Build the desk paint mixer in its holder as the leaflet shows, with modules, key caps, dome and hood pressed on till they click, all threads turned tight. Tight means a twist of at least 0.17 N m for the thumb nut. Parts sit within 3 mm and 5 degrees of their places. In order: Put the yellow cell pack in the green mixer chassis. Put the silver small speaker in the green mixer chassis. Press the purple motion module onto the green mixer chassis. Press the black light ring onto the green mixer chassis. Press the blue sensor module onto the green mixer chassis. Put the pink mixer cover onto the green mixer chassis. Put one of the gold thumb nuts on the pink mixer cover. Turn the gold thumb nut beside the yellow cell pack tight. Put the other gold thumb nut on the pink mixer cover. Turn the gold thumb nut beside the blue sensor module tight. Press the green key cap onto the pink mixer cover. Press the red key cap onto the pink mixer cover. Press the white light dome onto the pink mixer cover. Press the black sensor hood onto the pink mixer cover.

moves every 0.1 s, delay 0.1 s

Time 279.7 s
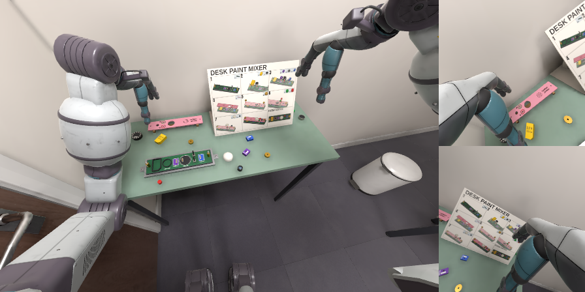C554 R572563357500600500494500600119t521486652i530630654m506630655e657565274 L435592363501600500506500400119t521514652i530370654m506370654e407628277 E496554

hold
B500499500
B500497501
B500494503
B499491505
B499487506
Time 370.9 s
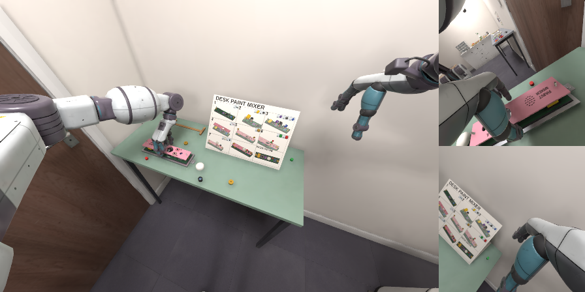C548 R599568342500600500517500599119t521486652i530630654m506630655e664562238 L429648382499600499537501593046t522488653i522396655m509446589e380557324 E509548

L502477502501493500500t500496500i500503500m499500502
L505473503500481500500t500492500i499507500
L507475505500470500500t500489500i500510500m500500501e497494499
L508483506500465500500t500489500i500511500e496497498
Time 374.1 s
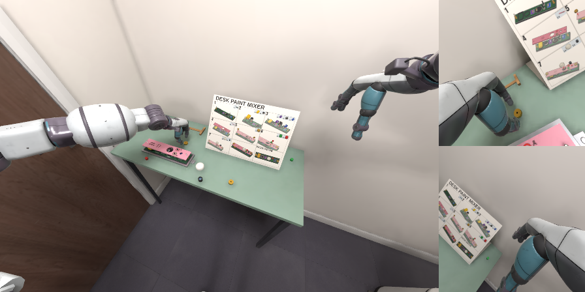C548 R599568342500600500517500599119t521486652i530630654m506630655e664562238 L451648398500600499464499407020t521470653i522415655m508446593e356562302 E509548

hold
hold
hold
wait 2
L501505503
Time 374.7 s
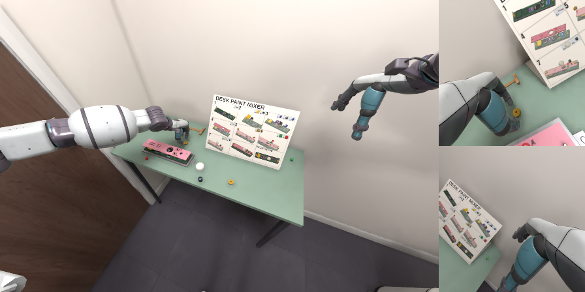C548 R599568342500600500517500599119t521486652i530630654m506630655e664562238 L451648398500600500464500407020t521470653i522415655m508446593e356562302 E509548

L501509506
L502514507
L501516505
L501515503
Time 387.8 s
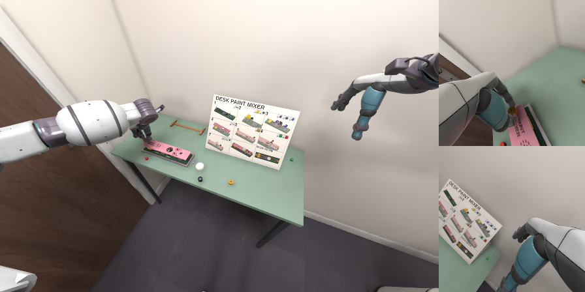C548 R599568342500600500517500599119t521486652i530630654m506630655e664562238 L399644394501600497593498463005t518460653i528423655m509444587e353563298 E509548

Lt497485498i505514497
Lt498485498i502514497
Lt496496499i503504499
Lt495499499i503500499
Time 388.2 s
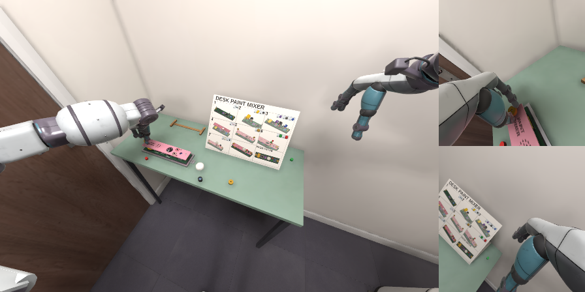C548 R599568342500600500517500599119t521486652i530630654m506630655e664562238 L400644394501600497593498463000t509455653i536429655m509444587e353563298 E509548

Lt495501499i504498499
Lt498502499i502496500
Lt504506500i496493501
Lt512509500i488491500
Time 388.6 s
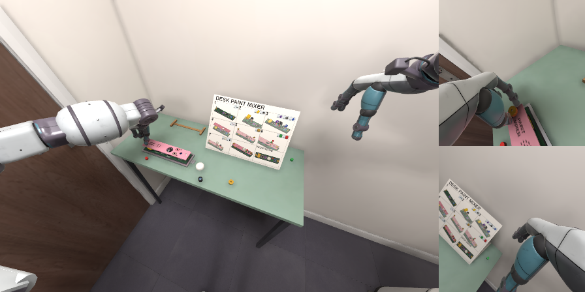C548 R599568342500600500517500599119t521486652i530630654m506630655e664562238 L399644394501600497593498463000t505456652i540426654m509444587e353563298 E509548

Lt517508500i484493500
Lt514504500i488497500
Lt508497499i495504499
Lt503490498i500510498
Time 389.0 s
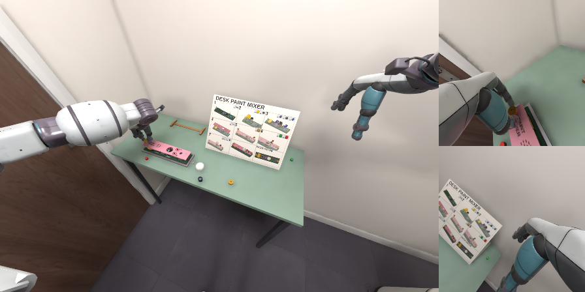C548 R599568342500600500517500599119t521486652i530630654m506630655e664562238 L399644394501600497593498463012t522464652i524418654m509444587e353563298 E509548

Lt501487498i501513498
Lt498490498
Lt497490498i502512497
Lt497490498i504512497
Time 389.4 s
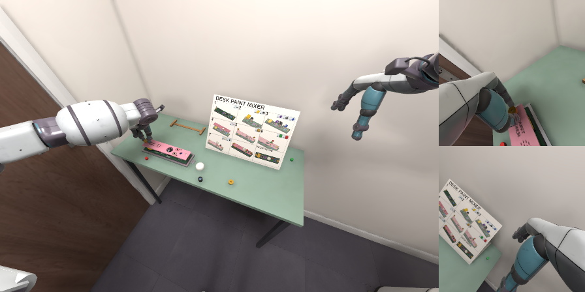C548 R599568342500600500517500599119t521486652i530630654m506630655e664562238 L399644394501600497593498463007t523460652i523421655m509444587e353563298 E509548

Lt495489497i505512496
Lt495488497i506513496
Lt496487498i506513497
Lt497486498i504513497
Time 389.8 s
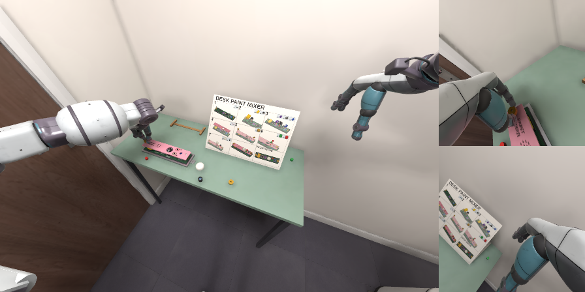C548 R599568342500600500517500599119t521486652i530630654m506630655e664562238 L399644394501600497593498463004t515459652i530424654m509444587e353563298 E509548

Lt499486498i503513497
Lt501486498i501513497
Lt496497500i503502500
Lt495500500i504499500
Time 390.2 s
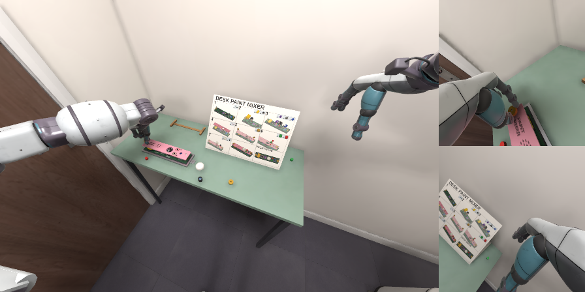C548 R599568342500600500517500599119t521486652i530630654m506630655e664562238 L399644394501600497593498463000t508454653i537429654m509444587e353563298 E509548

Lt496502500i503497500
Lt502505500i499494500
Lt509509500i491491500
Lt516509500i485492500
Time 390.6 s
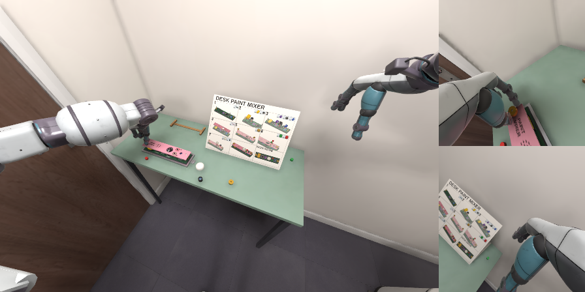C548 R599568342500600500517500599119t521486652i530630654m506630655e664562238 L399644394501600497593498463002t506457653i539425654m509444587e353563298 E509548

Lt516507500i486494500
Lt510500499i492501499
Lt505493498i498508498
Lt502488498i501512498
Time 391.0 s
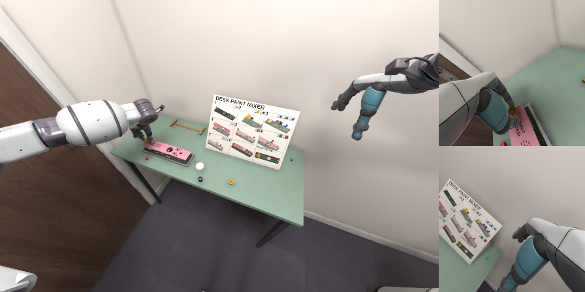C548 R599568342500600500517500599119t521486652i530630654m506630655e664562238 L399644394501600497593498463011t523463652i524419654m509444587e353563298 E509548

Lt499489498i502512498
Lt498490498
Lt497490497i503511497
Lt496489498i504511497
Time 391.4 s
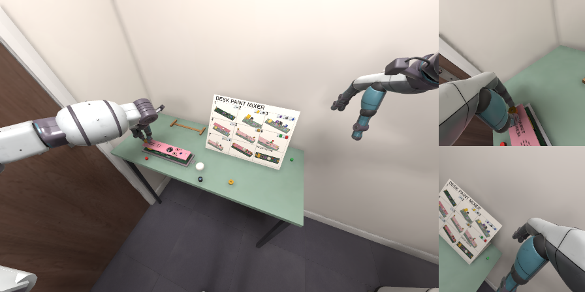C548 R599568342500600500517500599119t521486652i530630654m506630655e664562238 L399644394501600497593498463006t522460652i524422654m509444587e353563298 E509548

Lt495488498i505512497
Lt495487498i505513497
Lt496486498i505513497
Lt497485498i503514497
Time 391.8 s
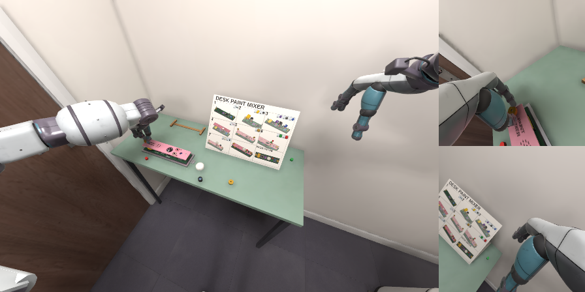C548 R599568342500600500517500599119t521486652i530630654m506630655e664562238 L399644394501600497593498463004t515459653i531424655m509444587e353563298 E509548

Li501513497
Lt496496499i503503499
Lt495499499i504500499
Lt495500499i505498499
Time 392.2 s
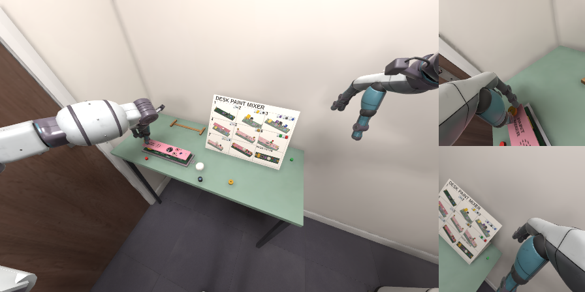C548 R599568342500600500517500599119t521486652i530630654m506630655e664562238 L400644394501600497593498463000t508455653i537429654m509444587e353563298 E509548

Lt498503500i501496500
Lt506507500i495493500
Lt514509500i487491500
Lt517508500i484493500
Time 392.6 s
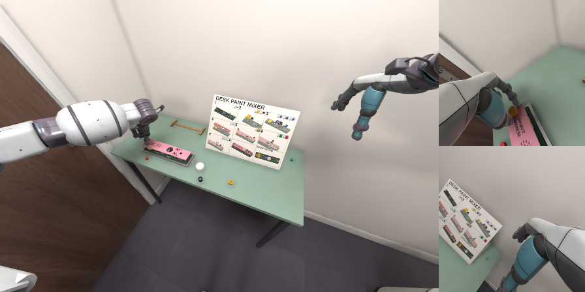C548 R599568342500600500517500599119t521486652i530630654m506630655e664562238 L399644394501600497593498463002t506457653i539425654m509444587e353563298 E509548

Lt513503499i489498500
Lt506496499i495505500
Lt502489498i500511498
Lt501488498i502513498
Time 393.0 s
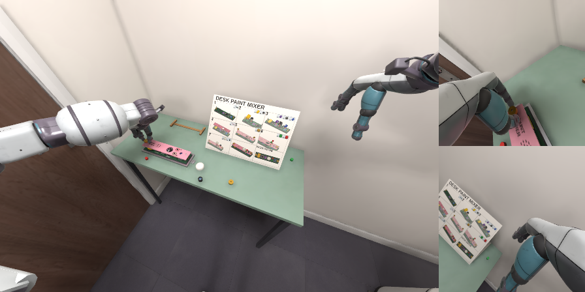C548 R599568342500600500517500599119t521486652i530630654m506630655e664562238 L399644394501600497593498463009t523462652i523420654m509444587e353563298 E509548

Lt498490498
Lt497490498
Lt496490498i504512497
Lt496489497i505512496
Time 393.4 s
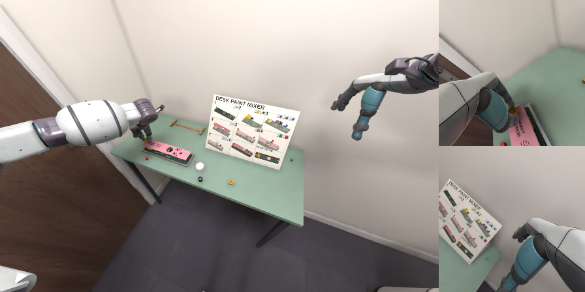C548 R599568342500600500517500599119t521486652i530630654m506630655e664562238 L399644394501600497593498463006t521460652i524422655m509444587e353563298 E509548

Lt496488497i506513496
Lt496487498i505513497
Lt497486498i504513497
Lt499486498i502513497
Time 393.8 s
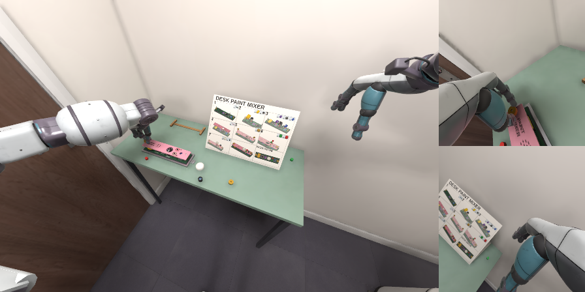C548 R599568342500600500517500599119t521486652i530630654m506630655e664562238 L399644394501600497593498463003t514458652i532425654m509444587e353563298 E509548

Lt501486498i500513497
Lt496498500i503502500
Lt495500500i505499500
Lt497502500i503497500
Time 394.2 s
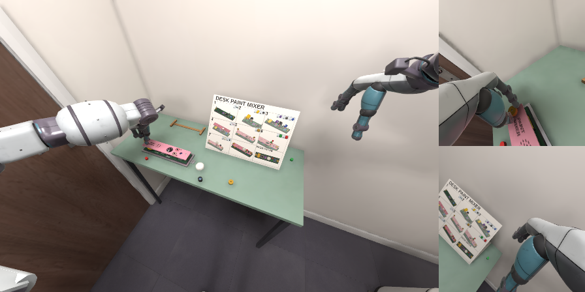C548 R599568342500600500517500599119t521486652i530630654m506630655e664562238 L399644394501600497593498463000t508454653i537429655m509444587e353563298 E509548

Lt503506500i498493500
Lt511509500i490491500
Lt516509500i484492500
Lt515505499i487496499
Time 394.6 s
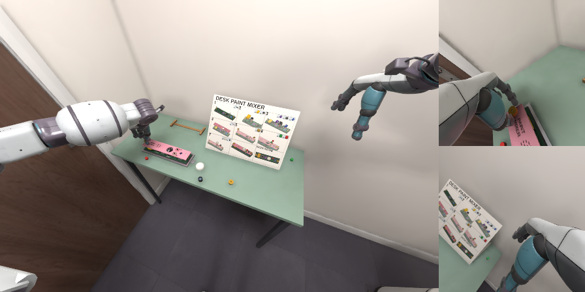C548 R599568342500600500517500599119t521486652i530630654m506630655e664562238 L399644394501600497593498463007t512461653i534421655m509444587e353563298 E509548

Lt509498499i493503499
Lt504491498i499509498
Lt501488498i501512498
Lt498490498i501511498
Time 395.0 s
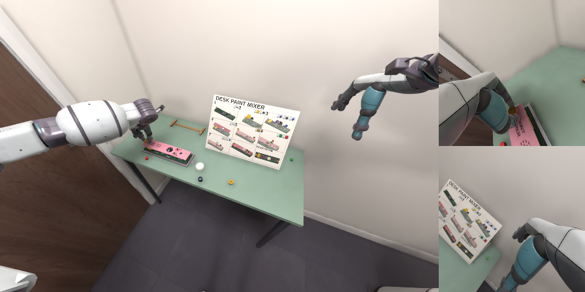C548 R599568342500600500517500599119t521486652i530630654m506630655e664562238 L399644394501600497593498463007t524461652i524422654m509444587e353563298 E509548

Lt498490498i502511498
Lt497490498i503511497
Lt496489498i505512497
Lt495488498i506512497
Lt495487498i506513497
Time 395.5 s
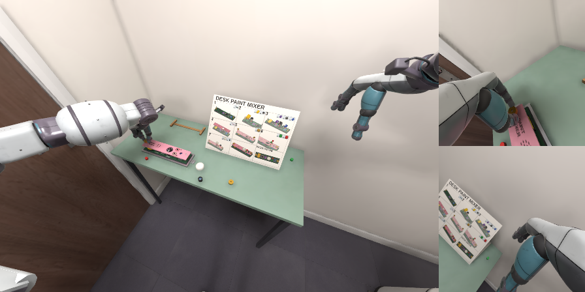C548 R599568342500600500517500599119t521486652i530630654m506630655e664562238 L399644394501600497593498463006t521460653i526422655m509444587e353563298 E509548

Lt496485497i505514496
Lt498485498i503514497
Lt500486498
Lt496497500i502502500
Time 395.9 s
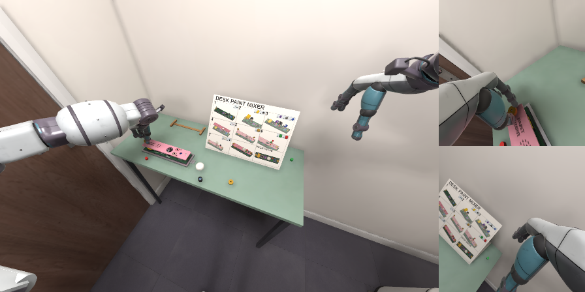C548 R599568342500600500517500599119t521486652i530630654m506630655e664562238 L400644394501600497593498463000t511456653i535427654m509444587e353563298 E509548

Lt495500499i504499499
Lt495501499i504498499
Lt499504499i500495499
Lt507508500i493492500
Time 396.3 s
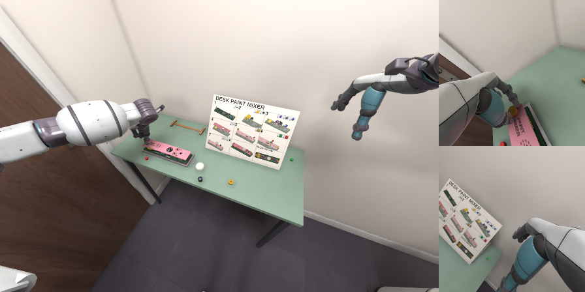C548 R599568342500600500517500599119t521486652i530630654m506630655e664562238 L399644394501600497593498463000t506455652i540428654m509444587e353563298 E509548

Lt515509500i486491500
Lt516507500i485494501
Lt511501499i490500500
Lt506494499i497507499
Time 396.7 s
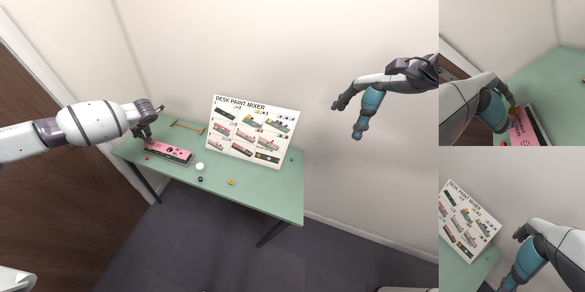C548 R599568342500600500517500599119t521486652i530630654m506630655e664562238 L399644394501600497593498463012t518463652i527419654m509444587e353563298 E509548

Lt503488498i501512498
Lt499488498i502513497
hold
Lt497490498i502511497
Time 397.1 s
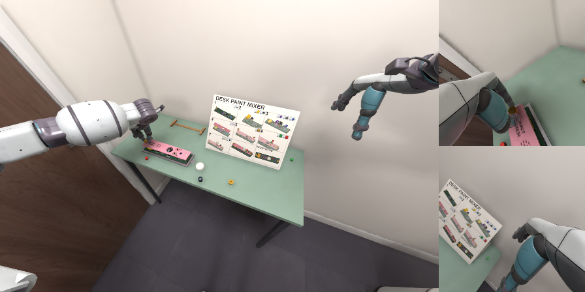C548 R599568342500600500517500599119t521486652i530630654m506630655e664562238 L399644394501600497593498463007t523460652i524421654m509444587e353563298 E509548

Lt496490498i504512497
Lt496489498i506513497
Lt496488498i506513497
Lt497487498i505513497
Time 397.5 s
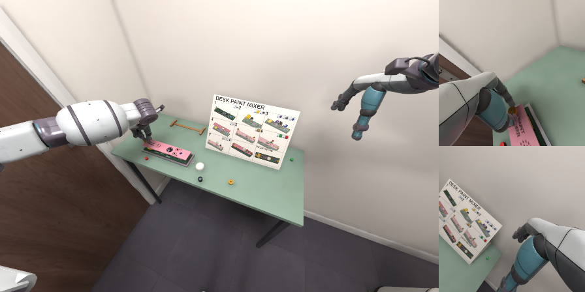C548 R599568342500600500517500599119t521486652i530630654m506630655e664562238 L399644394501600497593498463005t518459653i527423654m509444587e353563298 E509548

Lt497486498i503513497
Lt499486498i502513497
Lt496496500i503504500
Lt496498500i504501500
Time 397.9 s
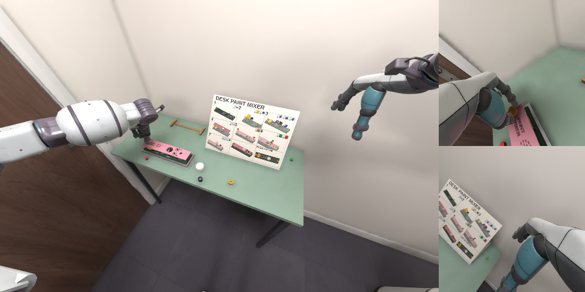C548 R599568342500600500517500599119t521486652i530630654m506630655e664562238 L399644394501600497593498463000t510455653i535428654m509444587e353563298 E509548

Lt495501499i504499499
Lt498502499i502497499
Lt505507500i496493500
Lt513509500i489491500
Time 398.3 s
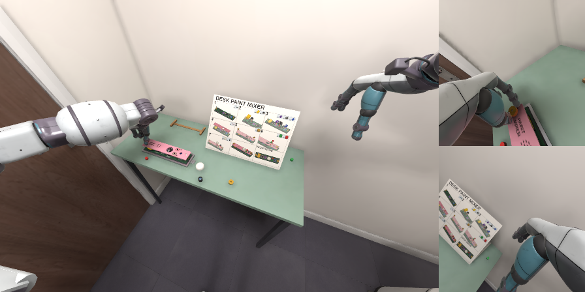C548 R599568342500600500517500599119t521486652i530630654m506630655e664562238 L399644394501600497593498463000t504455652i540428654m509444587e353563298 E509548

Lt517508500i484492500
Lt513504500i488497500
Lt507497499i494504499
Lt503491498i500510498
